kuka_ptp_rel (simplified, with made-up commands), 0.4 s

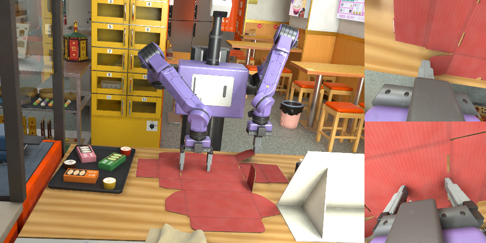R joints 123 12 39 89 -31 -64 64, 526 -86 15, 0 0 -100, 3 -100 0, 94. L joints 156 9 17 124 -15 -44 47, 405 178 52, 0 1 -100, 3 -100 -1, 0. Torso joints 624. Base. Camera 1853 -228 650, -95 6 -32, 3 100 8

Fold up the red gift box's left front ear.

R: PTP_REL {A1 -0.22, A2 -0.08, A3 0.02, A4 -0.34, A5 0.11, A6 -0.14, A7 -0.12}
R: GRIP(94.0)
L: PTP_REL {A1 -0.37, A2 -3.61, A3 7.01, A4 -3.86, A5 4.19, A6 -4.42, A7 5.85}
